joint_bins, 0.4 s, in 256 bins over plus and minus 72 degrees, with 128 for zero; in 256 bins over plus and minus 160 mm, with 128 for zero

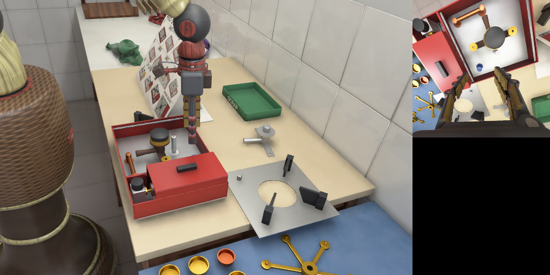R joints 21 18 29 92 0 39 -15, 571 -203 134, 3 -1 -100, 10 99 -1, 70. Torso joints 250. Base. Camera 473 -925 632, 15 80 -58, 99 -15 5

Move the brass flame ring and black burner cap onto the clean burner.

126 114 133 146 128 121 106 134 128 128 128 128
